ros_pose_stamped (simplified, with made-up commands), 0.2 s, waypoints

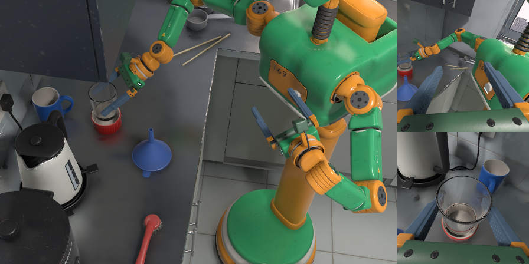R 480 -370 930, 82 -18 -54, -21 -98 1, 77. L 266 75 1201, -32 -94 -14, -90 25 36, 80. Camera 889 555 2071, -40 -47 -79, -80 60 4
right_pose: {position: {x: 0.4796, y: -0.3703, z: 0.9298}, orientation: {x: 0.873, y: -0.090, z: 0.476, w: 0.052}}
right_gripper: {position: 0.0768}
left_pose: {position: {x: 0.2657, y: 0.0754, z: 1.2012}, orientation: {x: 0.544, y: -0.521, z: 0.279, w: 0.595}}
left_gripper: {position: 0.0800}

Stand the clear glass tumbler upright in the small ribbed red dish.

right_pose: {position: {x: 0.4812, y: -0.3695, z: 0.9253}, orientation: {x: 0.873, y: -0.090, z: 0.476, w: 0.053}}
right_gripper: {position: 0.0667}
left_pose: {position: {x: 0.2653, y: 0.0757, z: 1.2012}, orientation: {x: 0.544, y: -0.522, z: 0.279, w: 0.595}}
